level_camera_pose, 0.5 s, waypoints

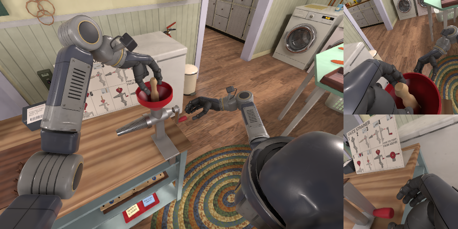R 91 516 518, -78 47 -42, -48 0 88, 44, tips 15 17 124, 21 76 125, 4 76 125, -12 77 122, -28 79 109. L -64 302 432, 31 95 -8, -49 9 -87, 41, tips 15 -19 124, 24 -75 126, 7 -75 126, -10 -40 66, -22 -39 60. Base. Camera 596, 0 71 70, 100 0 0
R523629380422547458452500588044t500500500i500500500m500500500r500500500l500500500 L484575358531595492451509413041t500500500i500500500m500500500r500500500l500500500 B500500500

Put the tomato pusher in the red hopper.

L479562356531595492451509413046t500503500i500498500m500498500
